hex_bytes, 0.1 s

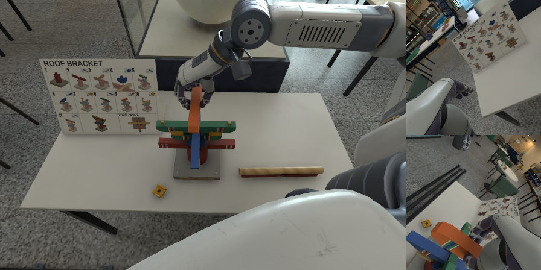R -19 372 364, 0 100 1, -100 0 4, 19, tips 15 30 124, 23 64 125, 6 64 125, -10 42 57, -22 41 51. L -488 392 97, 0 100 0, 15 0 -99, 96, tips 15 12 123, 21 -106 124, 4 -106 125, -13 -107 122, -28 -104 102. Base. Camera 1436, 0 82 58, 100 0 0

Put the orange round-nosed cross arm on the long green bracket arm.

82C8018907F580E7F9F4A800800800800800800800800800800800800800800800800800800800800800000800800800800800800800800800800800800800800800800800800
